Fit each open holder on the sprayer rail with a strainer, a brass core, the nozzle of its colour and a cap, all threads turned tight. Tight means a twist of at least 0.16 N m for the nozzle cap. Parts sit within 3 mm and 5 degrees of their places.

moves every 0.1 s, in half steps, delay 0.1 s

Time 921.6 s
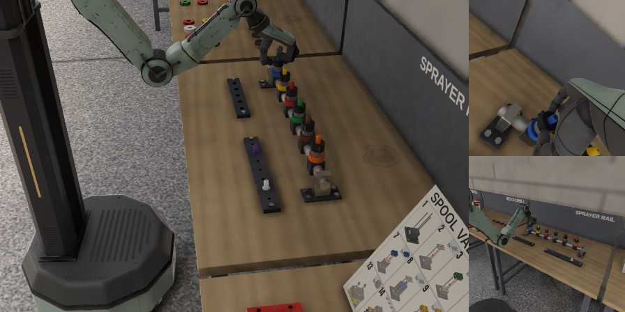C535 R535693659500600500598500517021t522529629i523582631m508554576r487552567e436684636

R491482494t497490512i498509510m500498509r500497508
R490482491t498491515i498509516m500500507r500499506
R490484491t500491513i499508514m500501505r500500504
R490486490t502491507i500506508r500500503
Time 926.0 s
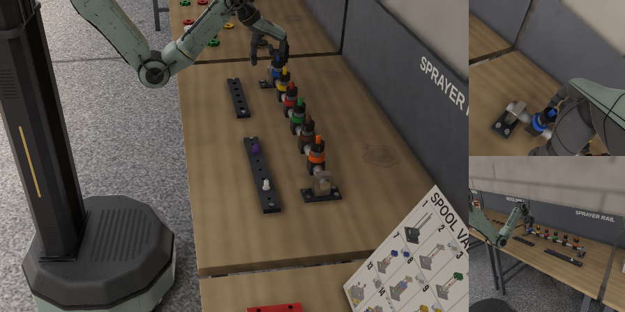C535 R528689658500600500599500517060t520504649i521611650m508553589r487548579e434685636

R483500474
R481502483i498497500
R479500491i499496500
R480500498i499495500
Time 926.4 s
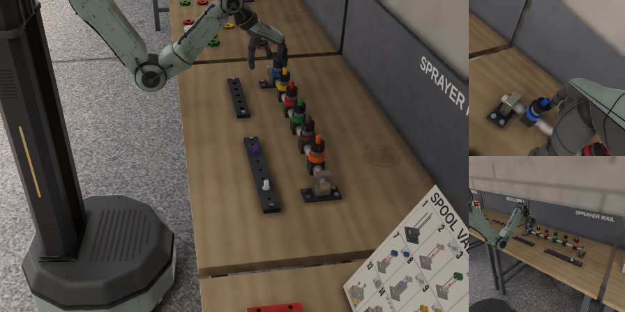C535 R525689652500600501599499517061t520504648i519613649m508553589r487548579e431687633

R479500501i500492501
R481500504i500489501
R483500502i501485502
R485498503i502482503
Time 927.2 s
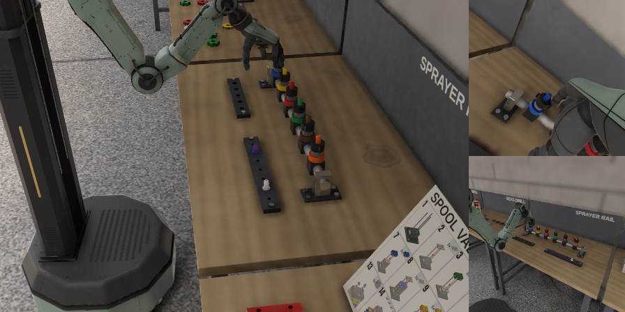C535 R522689652500600500599500516064t520503648i517620648m508553589r487548579e428688633

Ri504472502
Ri504471502
Ri504471501
Ri505470501
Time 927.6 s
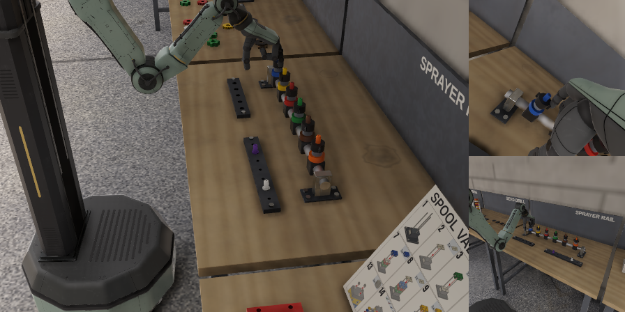C535 R522689652501600500599499515062t520503648i518615649m508553589r487548579e428688633

Ri505470501
R487500505i505469501
R491500504i504468500
R500500500i504467500
R507498497i504468500
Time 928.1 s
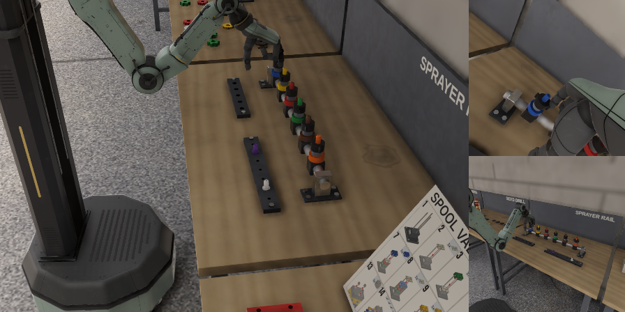C535 R523689652501600500599499515060t520503648i519611650m508553589r487548579e429688633

R510496494
R506490491
R499480494i501479498
R495464497t500499500i500484498
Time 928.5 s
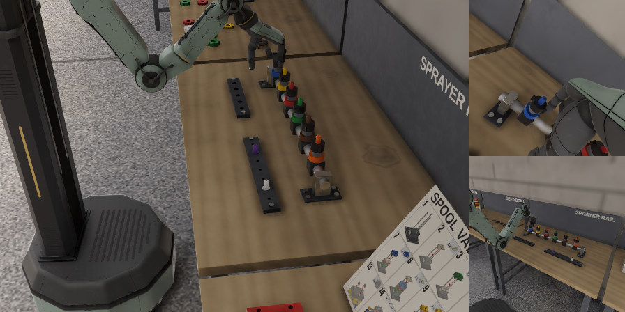C535 R526688651500600500599500516054t520503648i522600651m508553589r487548579e432687633

R493446505t500496500i500497500
R492438506t500492500i498525502
R486440509t499492500i497531501
R479452510i498525499
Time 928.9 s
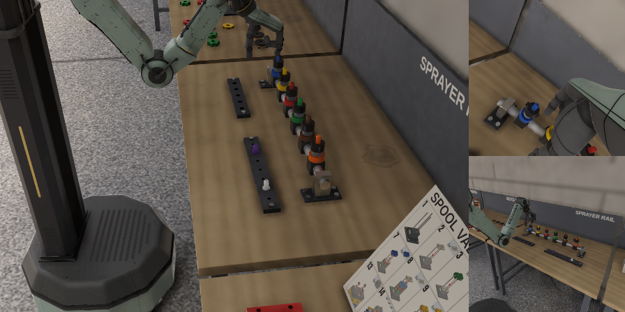C535 R524676651501600500599499516059t520498649i521599652m508553589r487548579e437683633

R480476508t500498500
R487492505i500504499
R493500503
hold
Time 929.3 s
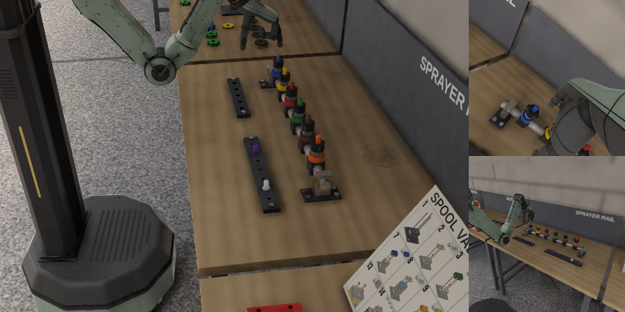C535 R521671652501600500599499517072t519494649i519617650m508553589r487548579e439682635

hold
hold
hold
hold
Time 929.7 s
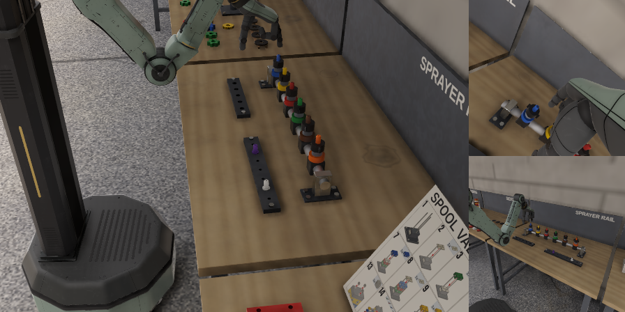C535 R520671652500600500599500517072t519494649i520617650m508553589r487548579e439682635

hold
hold
hold
hold
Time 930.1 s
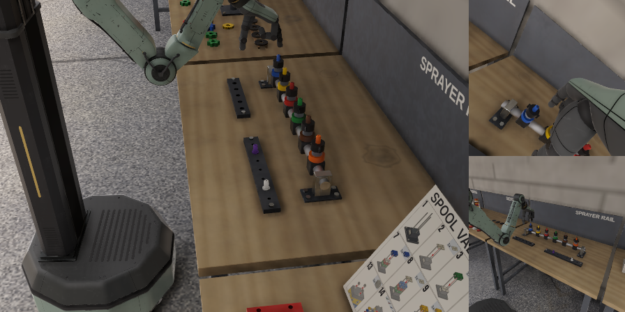C535 R520671652500600500599500517072t519494649i520617650m508553589r487548579e439682635

done
